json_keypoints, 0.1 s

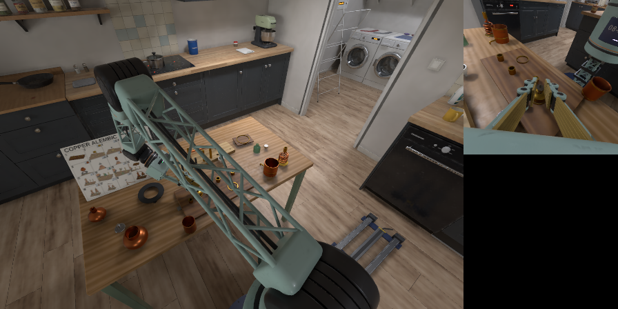R 687 -14 84, -60 -56 -57, -68 73 0, 20. Base. Camera 50 165 898, 61 -40 -68, -54 -84 0
{"arm": {"points": [759.3, 52.6, 152.3, 700.7, -29.2, 83.8, 673.1, 0.4, 84.0]}, "base": [0.0, 0.0, 0.000]}

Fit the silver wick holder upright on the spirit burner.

{"arm": {"points": [758.5, 52.9, 145.3, 697.4, -25.9, 76.6, 675.4, -2.3, 76.8]}, "base": [0.0, 0.1, 0.000]}
